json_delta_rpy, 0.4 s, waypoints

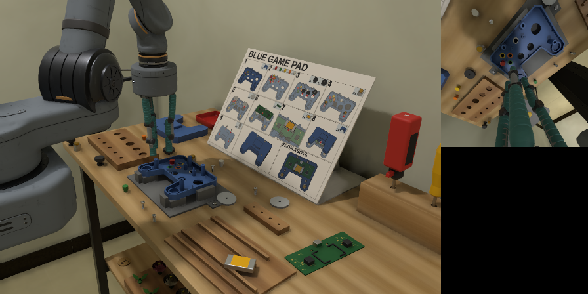R 424 181 85, 0 0 -100, -4 -100 0, 32. Base. Camera 13 -639 486, 54 74 -41, 81 -59 0

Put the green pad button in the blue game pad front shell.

{"arm": {"position": {"x": -87.4, "y": -14.3, "z": -9.9}, "rotation": {"roll": -0.1, "pitch": 0.3, "yaw": -5.7}, "grip": 0.34}}
